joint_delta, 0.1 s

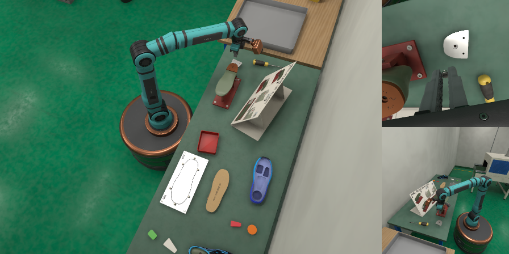R joints -37 -1 99 0 81 43, 531 353 151, 0 -1 -100, 10 100 -1, 10. Base. Camera 750 -811 1588, -21 38 -90, 95 31 -9

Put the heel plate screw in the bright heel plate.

R487516548503434514497 B500500500
